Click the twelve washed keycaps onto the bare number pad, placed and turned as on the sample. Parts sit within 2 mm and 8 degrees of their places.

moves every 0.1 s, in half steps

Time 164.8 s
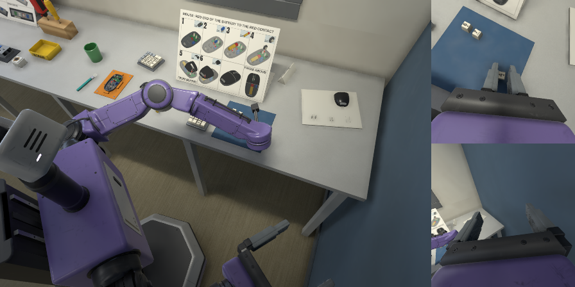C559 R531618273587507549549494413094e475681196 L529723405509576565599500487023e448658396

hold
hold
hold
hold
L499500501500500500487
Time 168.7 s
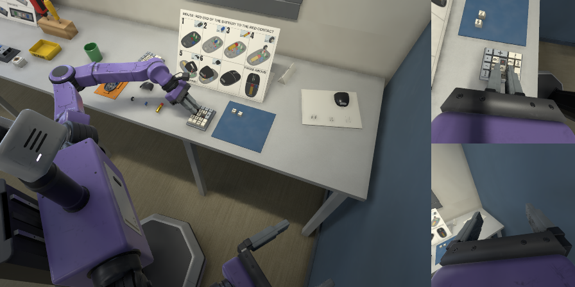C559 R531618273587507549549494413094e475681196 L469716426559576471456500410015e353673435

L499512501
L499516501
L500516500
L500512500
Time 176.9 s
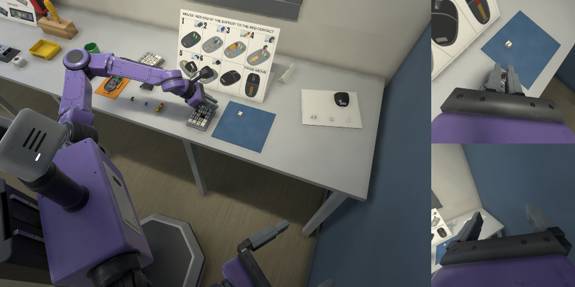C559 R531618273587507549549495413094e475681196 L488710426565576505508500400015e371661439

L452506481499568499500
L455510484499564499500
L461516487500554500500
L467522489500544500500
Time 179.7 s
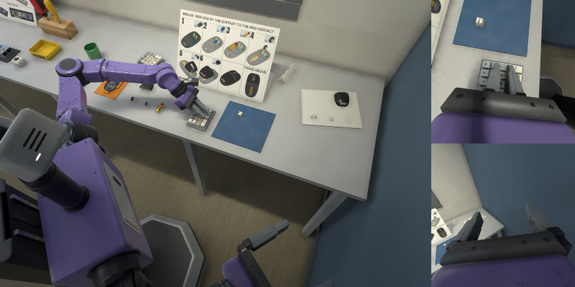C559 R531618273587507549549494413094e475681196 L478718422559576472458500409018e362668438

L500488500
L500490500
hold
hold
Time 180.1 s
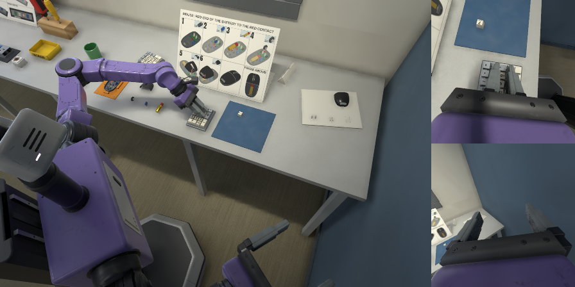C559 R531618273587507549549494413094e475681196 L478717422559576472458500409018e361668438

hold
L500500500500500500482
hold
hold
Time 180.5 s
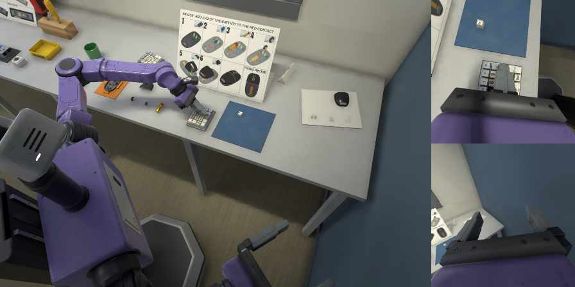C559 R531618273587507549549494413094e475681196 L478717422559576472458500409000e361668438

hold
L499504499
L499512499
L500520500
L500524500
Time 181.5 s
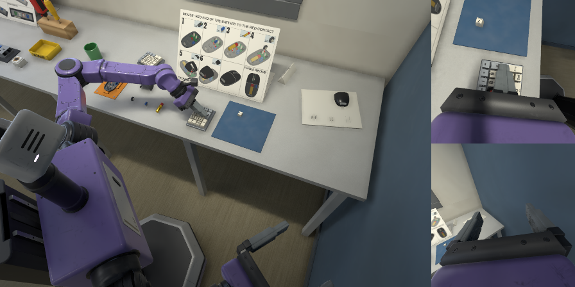C559 R531618272587507549549495413094e475681196 L477719422560575473458501409000e361668438

L504492501500496503500
L516476503499484501500
L530462505500470500523
L541460508500454500500
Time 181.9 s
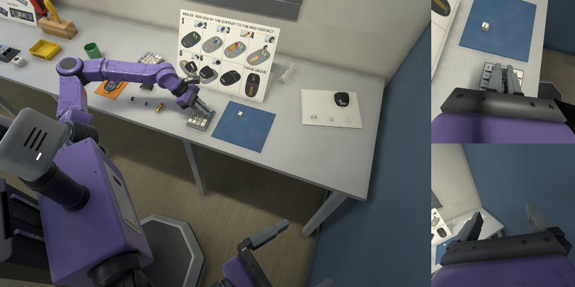C559 R531618273587507549549494413094e475681196 L480715423562576479468500405023e362667438

L550468507500444500500
L556480510500438500500
L560488514500434500500
L563492513500428500500e583458507
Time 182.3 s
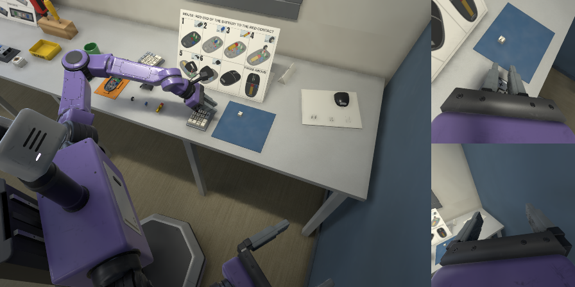C559 R531618273587507549549494413094e475681196 L490712424565576502503500400023e371661439

L567494515501422499500
L579498517501410499500
L589504521501396499500
L595512520501390499500
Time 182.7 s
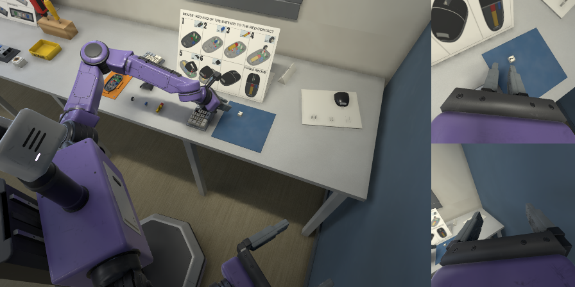C559 R531618273587507548549494413094e475681196 L503712428554577534553500415023e392653438

L591522515503392497500
L571538507503412497500
L548552503501436499500
L526550501501462499500
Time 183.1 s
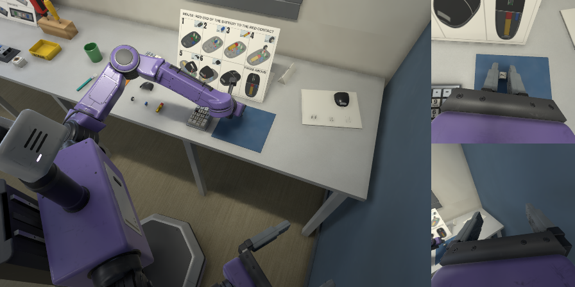C559 R531618272587507548549495413094e475681196 L515719429533576556586500449023e420650427

L511540502
L503524503
L500512500
hold
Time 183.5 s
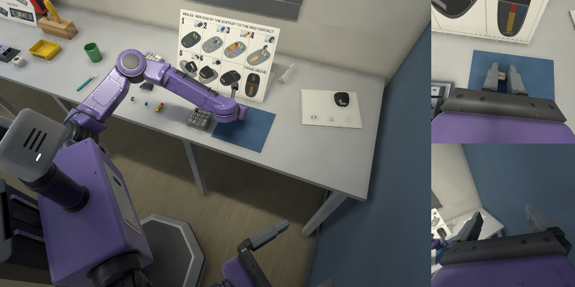C559 R531618273587507549549494413094e475681196 L516723429531576558589500454023e425652424

hold
hold
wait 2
L499500501500500500487
hold
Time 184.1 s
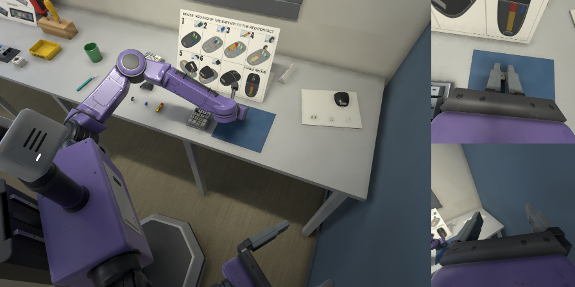C559 R531618273587507549549494413094e475681196 L515723429531576558588500453015e425652425

hold
L500500500
L500494500500500500495
L500482500500500500504
L490462502500510500500
L472440502499528501500
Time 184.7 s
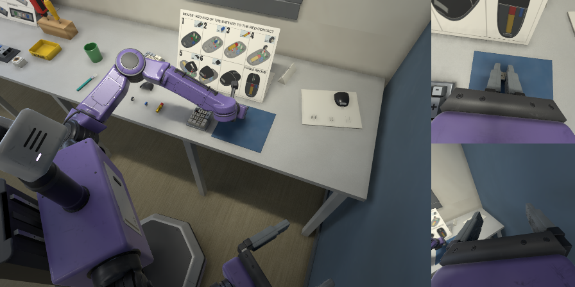C559 R531618273587507549549495413094e475681196 L515720429531576558588500452015e423651425

L445432504499556501500
L412442505499588501500
L393462503500606500500
L388480499499608499500
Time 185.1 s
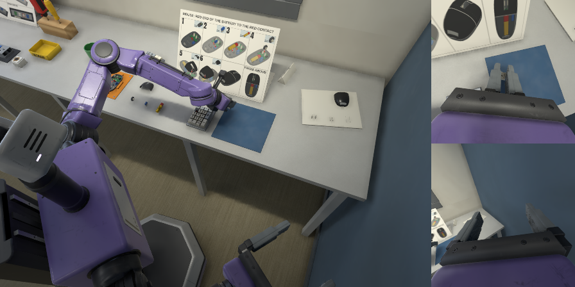C559 R531618273587507549549495413094e475681196 L503711431551576540561501420015e398650436

L399490496499598499500
L413496495499588499500
L423500496499578499500
L429502498499572499500
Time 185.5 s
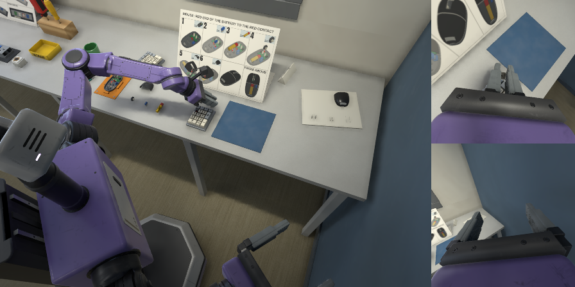C559 R531618273587507549549495413094e475681196 L487710430564576508512500401015e369661439

L433506499500566497500
L436510499499564499500
L442514499499558499500
L449518500500550500500
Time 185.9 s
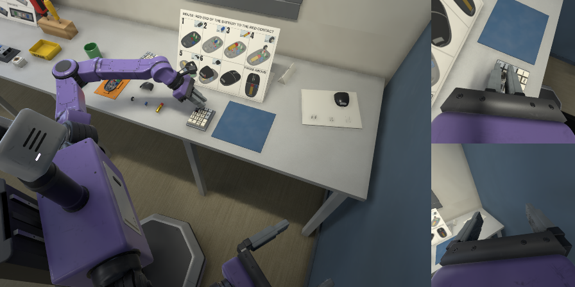C559 R531618273587507549549494413094e475681196 L476711430563576484475500403015e358669437

L462524501500536500500
L476528500500522500500
L487524499
hold
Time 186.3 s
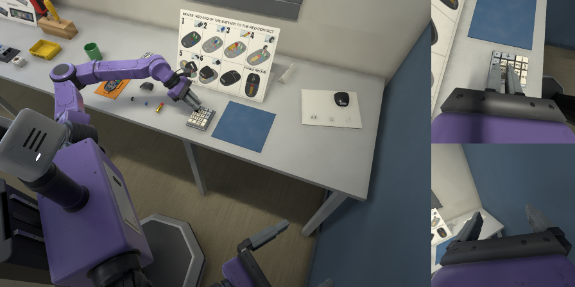C559 R531618273587507549549494413094e475681196 L471715430560575474460500408015e355672435

hold
hold
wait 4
L500506500
L500512500
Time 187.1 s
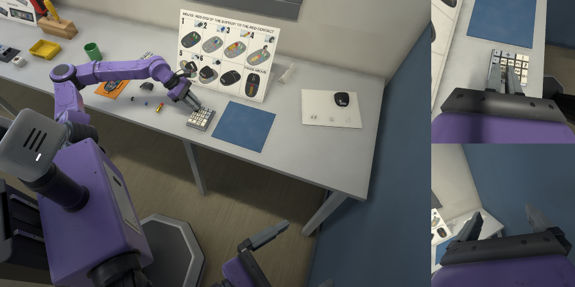C559 R531618273587507549549494413094e475681196 L471716430560575474460500409015e355672435

L500516500
L500516500
L500512500
L500508500
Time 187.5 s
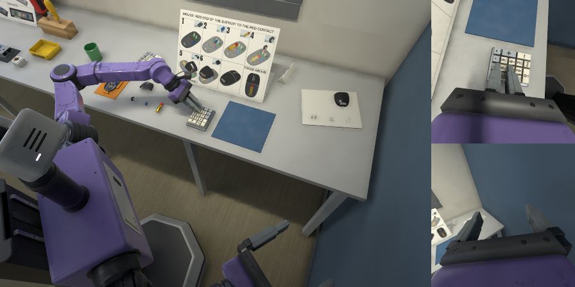C559 R531618273587507549549494413094e475681196 L471718430560575474460500409015e355672435

hold
hold
hold
L500500500500500500510
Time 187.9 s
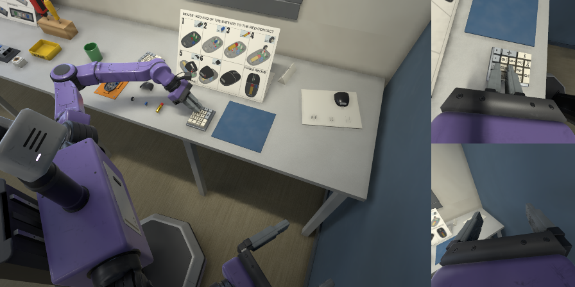C559 R531618273587507549549494413094e475681196 L471719430560575474460500409015e355672435

L500500500500500500503
L499500499
L500494500
L499488501
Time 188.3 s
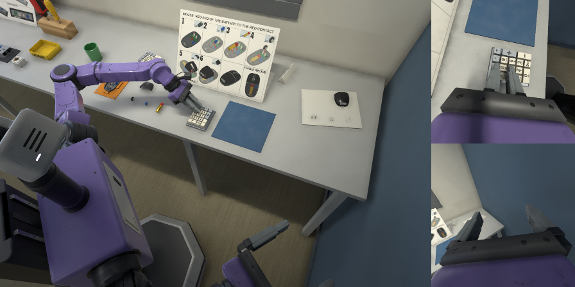C559 R531618273587507549549494413094e475681196 L471718430560575474460500409018e355672435

L499488501
L497492500
hold
L500498500
hold
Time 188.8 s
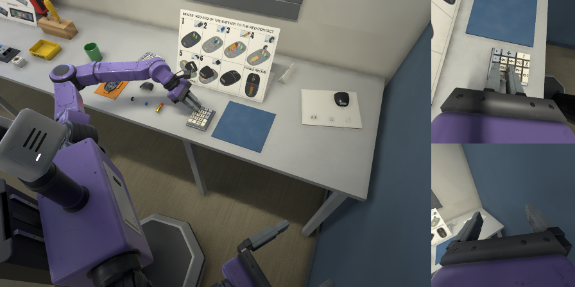C559 R531618273587507549549494413094e475681196 L471717430560575474460500408018e354672435

L500498500500500500482
hold
hold
L500500500
L500506500
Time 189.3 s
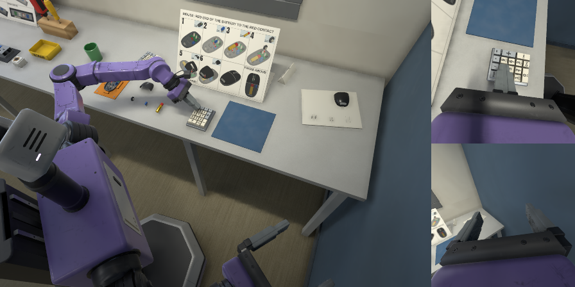C559 R531618273587507549549494413094e475681196 L471717430560575474460500408000e354672435

L500514500
L500520500
L500524500
L500520500
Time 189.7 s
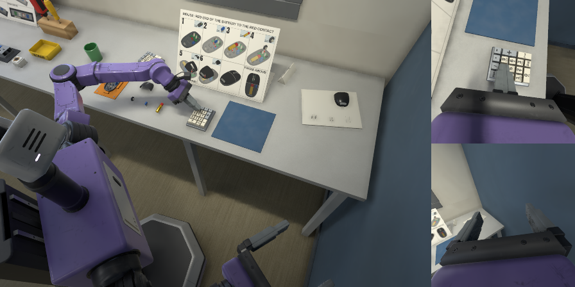C559 R531618273587507549549494413094e475681196 L471719430560575474460501409000e354672435

hold
hold
L500518500
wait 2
L499506499
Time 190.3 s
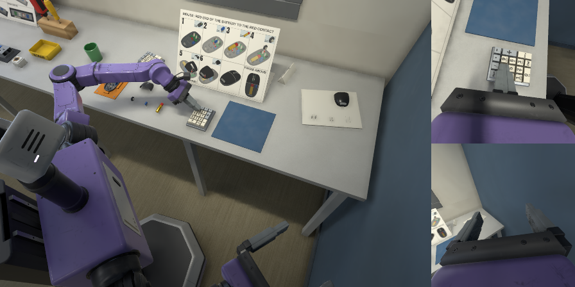C559 R531618272587507549549495413094e475681196 L471719430561575474460501408000e354673435

L497490497499498504500
L491464495499490504500
L484436488499482501500
L472414480500470500500
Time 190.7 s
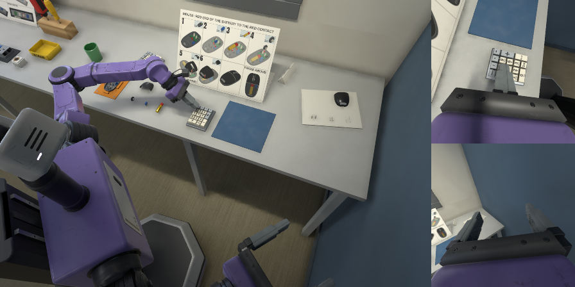C559 R531618273587507549549494413094e475681196 L469713429561576477466500406000e352674434

L460410472500458500540
L449414467500446500540
L444420463500438500540
L450436469500444500540
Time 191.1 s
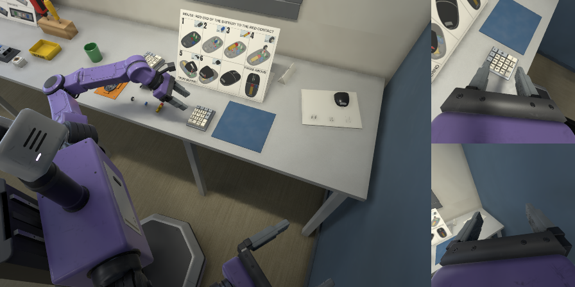C559 R531618273587507549549494413094e475681196 L461698424566575497495500400070e345680430

L460454475500456500539
L478474486500474500500
L490490493
hold
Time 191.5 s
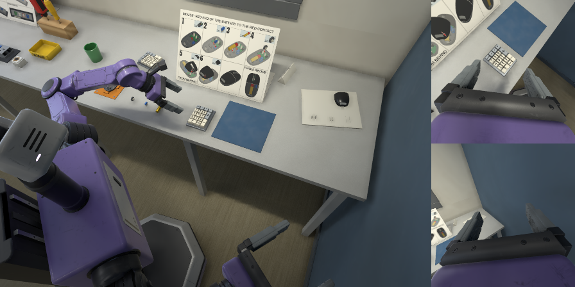C559 R531618273587507549549494413094e475681196 L457694421565575507511500401094e343682428

hold
hold
hold
hold
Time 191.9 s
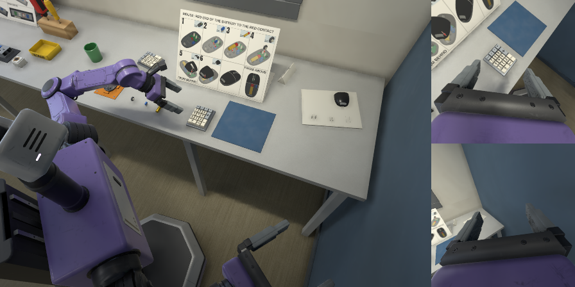C559 R531618273587507549549494413094e475681196 L457694421565575507511500401094e343682428

hold
hold
hold
hold
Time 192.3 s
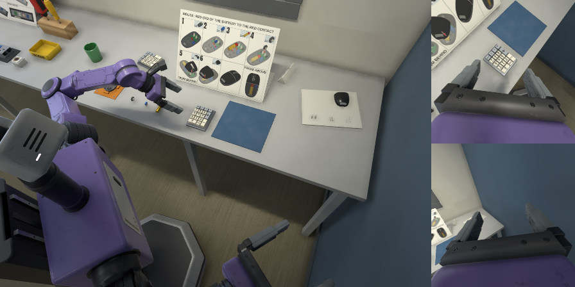C559 R531618273587507549549494413094e475681196 L457694421565575507511500401094e343682428

done
